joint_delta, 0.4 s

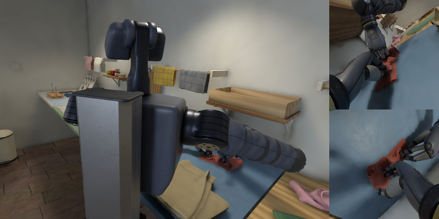R joints 47 60 -54 109 55 -86 -39, 493 -363 45, 12 -67 -73, 31 72 -62, 47, tips 15 17 125, 21 79 125, 4 77 126, -13 78 122, -28 79 109. L joints 60 -13 -71 27 135 -59 -99, 533 -236 18, -12 -61 -79, 15 77 -62, 0, tips 11 -50 121, 20 -47 124, 2 -52 125, -13 -47 122, -28 -49 109. Torso joints 656. Base. Camera -454 -217 556, 93 24 -27, 27 -96 5

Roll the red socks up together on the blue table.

R500509504504506501497499t500500500i500498500m500500500r500500500l500500500 Lt508476487i500514493m503511495r500500500l500500500 B500500500
